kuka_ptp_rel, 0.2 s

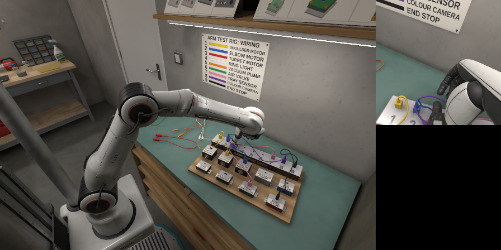R joints 13 28 91 36 51 -66, 729 11 80, -8 34 -94, 97 25 0, 6, tips 24 47 155, 25 87 157, 9 62 105, -14 57 94, -30 56 85. Torso joints 479. Base. Camera 159 -499 731, 38 70 -60, 85 -52 -7

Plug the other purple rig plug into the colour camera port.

GRIP(2.0)
SET_thumb({thumb_x 0.1, thumb_y 1.3, thumb_z 0.1})
SET_index({index_x 0.1, index_y -2.9, index_z 0.2})
